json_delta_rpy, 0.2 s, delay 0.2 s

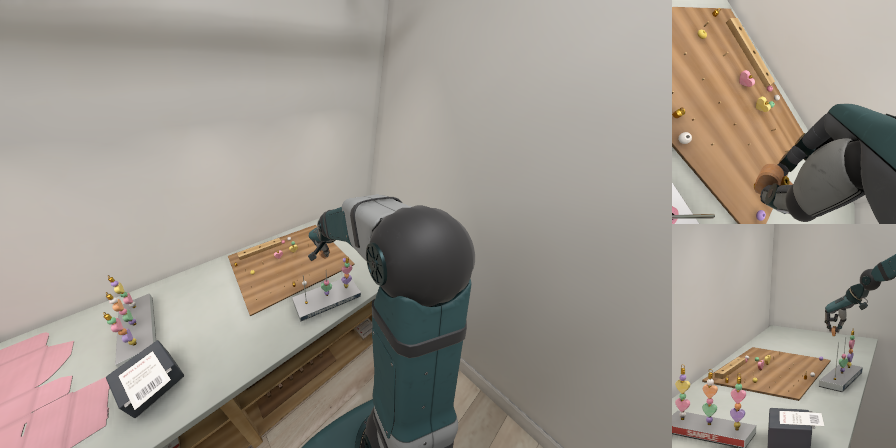R 567 -80 189, 6 -27 -96, 98 19 1, 1, tips 15 35 124, 16 59 125, 7 44 67. Base. Camera 20 135 717, 74 -35 -57, -43 -90 0

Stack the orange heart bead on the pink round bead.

{"arm": {"position": {"x": -11.4, "y": 4.7, "z": 4.9}, "rotation": {"roll": 0.1, "pitch": -0.1, "yaw": 0.7}, "grip": 0.00}}
